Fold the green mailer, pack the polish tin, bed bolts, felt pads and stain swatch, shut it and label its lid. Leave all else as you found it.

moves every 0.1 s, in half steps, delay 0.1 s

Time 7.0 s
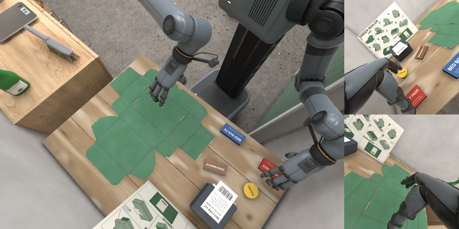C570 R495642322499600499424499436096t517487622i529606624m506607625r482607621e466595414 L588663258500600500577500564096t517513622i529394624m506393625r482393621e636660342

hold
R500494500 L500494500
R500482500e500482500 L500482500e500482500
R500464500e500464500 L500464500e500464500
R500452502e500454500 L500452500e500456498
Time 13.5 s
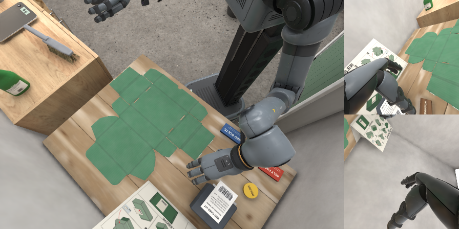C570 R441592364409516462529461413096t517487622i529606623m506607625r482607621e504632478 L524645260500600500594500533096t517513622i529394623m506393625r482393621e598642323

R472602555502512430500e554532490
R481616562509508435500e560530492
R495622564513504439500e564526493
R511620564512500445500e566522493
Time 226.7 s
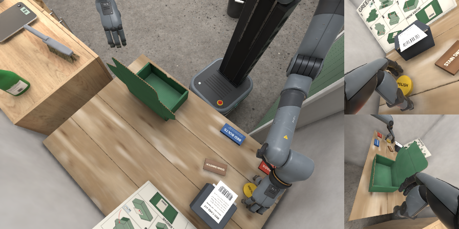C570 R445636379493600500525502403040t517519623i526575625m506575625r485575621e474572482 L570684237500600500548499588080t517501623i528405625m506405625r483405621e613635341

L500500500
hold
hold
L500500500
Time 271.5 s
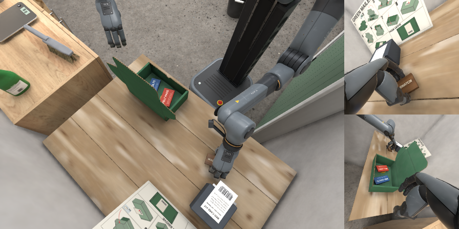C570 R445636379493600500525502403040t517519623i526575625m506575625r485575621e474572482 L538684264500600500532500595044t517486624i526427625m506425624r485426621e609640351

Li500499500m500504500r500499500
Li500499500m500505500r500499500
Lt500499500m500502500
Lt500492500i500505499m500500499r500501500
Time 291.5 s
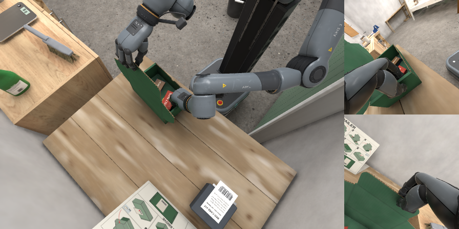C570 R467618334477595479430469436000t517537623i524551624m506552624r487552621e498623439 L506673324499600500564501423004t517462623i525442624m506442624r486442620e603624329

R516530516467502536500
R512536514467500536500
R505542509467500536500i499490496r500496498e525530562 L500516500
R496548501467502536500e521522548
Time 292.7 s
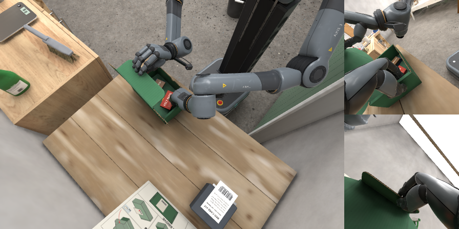C570 R469632336427519434486402487000t517539623i524553625m506554625r487553621e503633459 L506673324499600500564501423004t517462623i525442624m506442625r486442620e603624330

hold
hold
R507488511514502484500
R521468523527502469500
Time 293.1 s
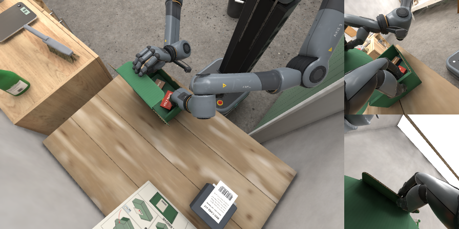C570 R469633336427516434488401489000t517538623i524553625m506554625r487554621e503633458 L506673324499600500564501423004t517462623i524442624m506442624r486442619e603624330

R528464530531500464500 L502514500
R525472526531500464500t502517493i499490496r500499500
R518480519526500471500
R510488514519500480500
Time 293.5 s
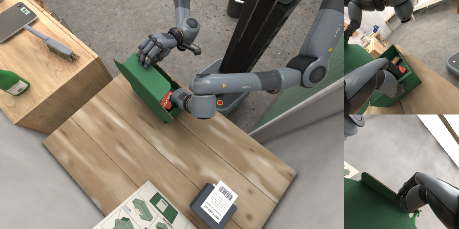C570 R475627342435547441465412469000t517538623i524553624m506553625r487554621e511639466 L506673324499600500564501423004t517462623i524442624m506442624r486442619e603624329

R505496507510500489500
R500500502
hold
hold
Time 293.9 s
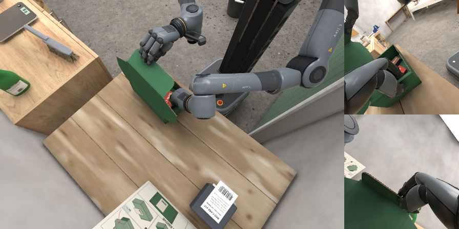C570 R477625344440558445457418461000t517538623i524553625m506553625r487554621e514640467 L506673324499600500564501423004t517462623i524442624m506442624r486442619e603624330

hold
Rt501509497i500495498m500497499 L502512500t501487496i499510497m500503499r500501499
Rt500501500i500499500m500499500r500499500 L502508500t500501500i500501500m500501500r500501500
Rt500499500i500501500m500501500r500501500 Li500499500m500499500r500499500
Rt500499500i500502500m500502500r500502500 Lt500501500i500498500m500498500r500498500
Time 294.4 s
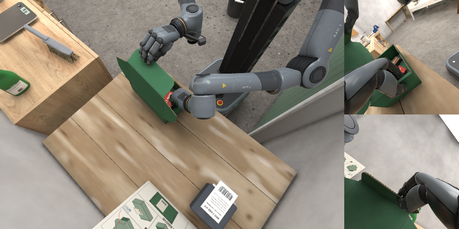C570 R477625344439558445457418462000t517537623i524553625m506554626r487554622e514640467 L506673324500600501564501423006t517464623i525441625m506442625r486442619e603624329

Rt500498500i500502500m500503500r500503500 Lt500501500i500498500m500497500r500497500
R501496504502500498500t500498500i500503500m500503500r500504500 Lt500502500i500498500m500497500r500497500
R514478528508494497500t500491500i501512500m500511499r499507499e490494525 Lt500510500i501491500m500492500r499491501
R523460552519486495500t500486500i501516499m500515499r499512500e479486548 L500496500t500515500i501485500m500487500r499489501
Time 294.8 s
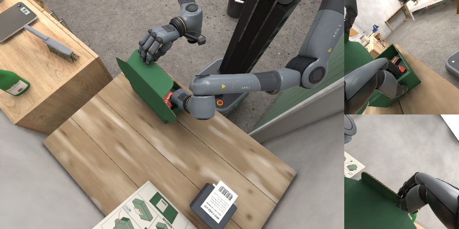C570 R478624346441560446457420459008t517534623i525558625m506559625r486558621e513640469 L507674324500600501564500423014t517467623i525437625m506437625r486438620e603624330

R504462557531474492500t500482500i502516499m500518499r499516500e451466558 L500474502t500518500i502482500m500484500r499485501
R477476551542466490500t500484500i501515500m500514500e421438559 L500450500i501489500r499488501
R462486543546462486500t500491500m500509500r499510500e403412557 L503442496498502500500
R458490540548462487500r499508500e400388552 L505442491497504504500t500503500
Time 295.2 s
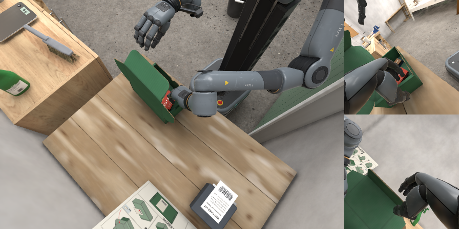C570 R475618358457578454465439429046t517515623i526578625m506577625r485574621e498627482 L507666324500600500563500422046t517484624i526421625m506422625r485422621e604622328

R460492539548462487500e410374548 L515450482495508507500
R460492541546460486500r500503500e428370538 L524454473492512511500
R458494538544458492500 L531458468492514513500
R456500536537454497500 L533464466492514513500
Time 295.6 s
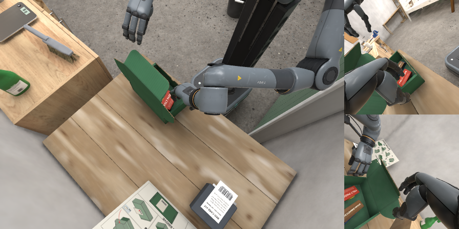C570 R466618367474593474487470405048t517514623i526579625m506579625r485579621e482600490 L511655318492600495557500418048t517485624i526421625m506421625r485421621e609620324

R455508530528448502500 L531466464492516515500
R456512526519444509500 L528466462490520517500
R457518520508442513500 L519470466491524519500
R461522517502442514500 L508474471493526519500
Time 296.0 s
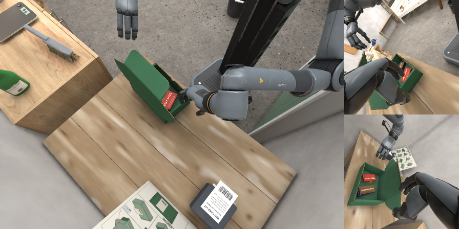C570 R458620372477595480522485404048t517514623i526579625m506579625r485579621e479588492 L516649311480597490546501411048t517485624i526421625m506421625r485421621e615618323

R462522515499440518500 L498478473495526520500
R464524513497440518500 L491480477495526521500
R464524511497442518500 L487484480497528520500
R466524509495442520500 L484484484497528520500
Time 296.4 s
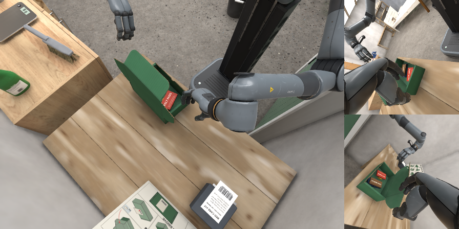C570 R449625375476591467567491427048t517514623i526579625m506579625r485579621e478590487 L515643305461592493524503403048t517486624i526421625m506421625r485421621e614615321

R469524502492440517500 L482484485497528520500
R474524496490440515500 L482486483497528520500
R480522487486442514500 L478486483497528520500
R485524480482444512500 L478488483499528520500
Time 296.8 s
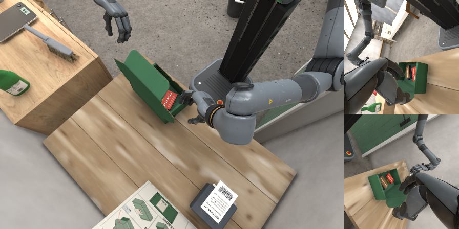C570 R444629375483587453591496459048t517514623i526579625m506579625r485579621e477594480 L510640303449586500505504400048t517485624i526421625m506421625r485421621e609613320

R490524470479444509500 L480486483499528520500
R495524467479446507500 L482488483497526520500
R498518471483456506500 L484490488498522516500
R497512479487468504500 L489494490499516510500
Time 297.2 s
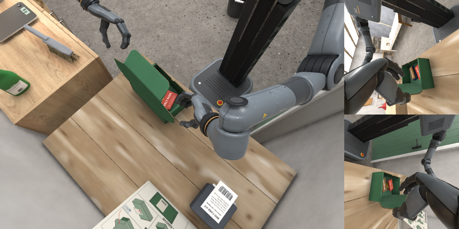C570 R443634368501577437600498499048t517514623i526579625m506579625r485579621e476597463 L506637299437577511484502401048t517485624i526421625m506421625r485421621e601610319

R499506490493484503500 L496496497497508506500
R501502496498496502500 L500496500498502502500
hold
hold
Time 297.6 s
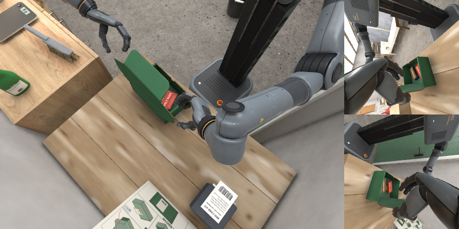C570 R443635366507574434599500510048t517514623i526579625m506579625r485579621e476596455 L505636298435575514479500402048t517485624i526421625m506421625r485421621e598608319

hold
hold
R502500502 L500502500
hold
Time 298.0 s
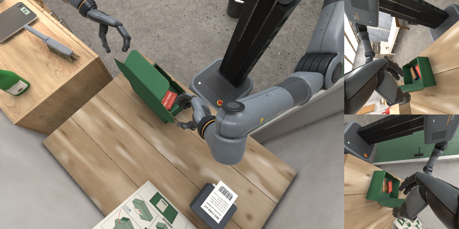C570 R443635366507574434599500510048t517514623i526579625m506579625r485579621e476596455 L505636298435575514479500402048t517485624i526421625m506421625r485421621e598608319

hold
hold
hold
R503516492497500504500 L492514503497500506500
R508532485493500507500 L483528508492500511500
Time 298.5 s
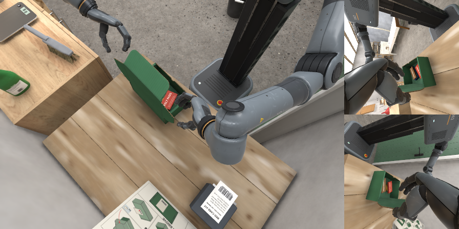C570 R443635366507574434599500510048t517514623i526579625m506579625r485579621e476596455 L505636298435575514479500402048t517485624i526421625m506421625r485421621e598608319

R509538479493500507500 L477532509495500509500
R508534475495500505500e504508486 L475530508497500506500
R504532472 L473530506
R504530472 L475528505
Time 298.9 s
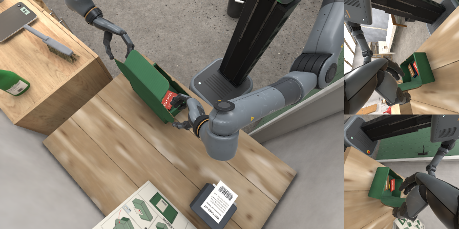C570 R445643362504572431599505510048t517514623i526579625m506579625r485579621e478599454 L500643300431571512479495402048t517485624i526421625m506421625r485421621e596610321

R503518482 L485516504
hold
hold
hold
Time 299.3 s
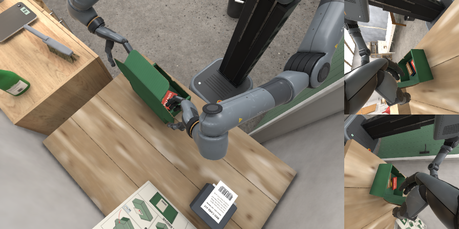C570 R445647358503572430599505510048t517514623i526579625m506579625r485579621e479599449 L496647301431571511479495402048t517485624i526421625m506421625r485421621e593610322

hold
hold
Rt500505500i500495500m500495500r500495500 Lt500494500i500505500m500505500r500505500
hold
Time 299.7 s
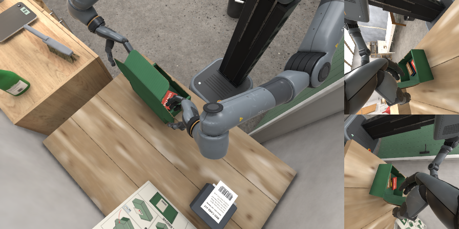C570 R445647358503572430599505510048t517514623i526579625m506579625r485579621e479599449 L496646301431571511479495402048t517485624i526421625m506421625r485421621e593610322

Rt500505500i500495500m500495500r500495500 Li500505500m500505500r500505500
Rt500504500i500495500m500495500r500494500 Lt500496500i500505500m500505500r500505500
Rt500504500i500495500m500495500r501494500 Lt500496500i500505500m500505500r500505500
Rt500504500i500495500m500495500r501494500 Lt500496500i500505500m500505500r500505500
